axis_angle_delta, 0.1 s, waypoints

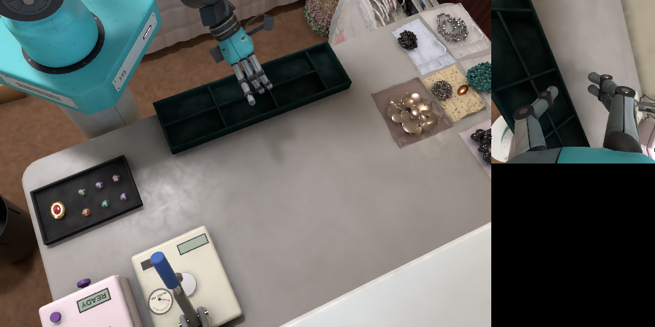R 400 102 121, 64 -26 -72, 32 -76 56, 43, tips 0 -30 122, 19 28 123, 0 28 123, -19 82 112. Camera 538 -351 865, -12 33 -93, 94 35 0

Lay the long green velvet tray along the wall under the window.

position: -4.1 3.5 -1.5; rotation: -0.42 0.53 0.74 2.8; gripper: 4.3; thumb: 0.0 0.0 0.0; index: 0.0 0.0 0.0; middle: 0.0 0.0 0.0; ring: 0.0 0.4 -0.4
